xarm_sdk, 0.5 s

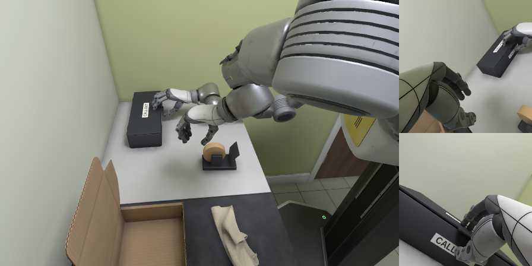R 807 -104 867, 66 27 -70, 64 27 72, 42, tips 14 23 134, 25 81 136, 6 82 135, -12 79 131. L 564 170 1001, 18 -1 -98, -98 8 -18, 34, tips 15 -26 134, 25 -76 136, 6 -76 136, -11 -76 131. Base. Camera 420 674 1464, 20 -74 -65, -96 -27 1
right.set_servo_cartesian([807.0, -104.1, 867.0, 134.2, 0.3, 112.5])
right.set_gripper_position(343)
right.move_thumb(14.0, 23.1, 134.4)
right.move_index(24.8, 80.5, 135.6)
right.move_middle(6.3, 81.7, 135.5)
right.move_ring(-11.7, 79.1, 131.2)
left.set_servo_cartesian([564.4, 169.6, 1001.5, -169.9, 0.1, -94.7])
left.set_gripper_position(276)
left.move_thumb(14.5, -25.9, 134.2)
left.move_index(24.9, -75.9, 135.5)
left.move_middle(6.2, -75.8, 135.7)
left.move_ring(-11.3, -76.4, 131.3)
base.move(0.0, 0.0, 0.0)

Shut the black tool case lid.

right.set_servo_cartesian([807.7, -104.0, 857.6, 134.8, 0.2, 112.4])
right.set_gripper_position(216)
right.move_thumb(14.3, 23.2, 134.5)
right.move_index(24.8, 76.9, 135.6)
right.move_middle(6.4, 75.0, 134.8)
left.set_servo_cartesian([564.7, 169.6, 1001.4, -169.9, 0.1, -94.7])
left.set_gripper_position(278)
left.move_thumb(14.3, -25.3, 134.2)
left.move_index(24.7, -76.4, 135.6)
left.move_ring(-11.2, -75.9, 131.2)
base.move(-0.1, 0.1, 0.0)
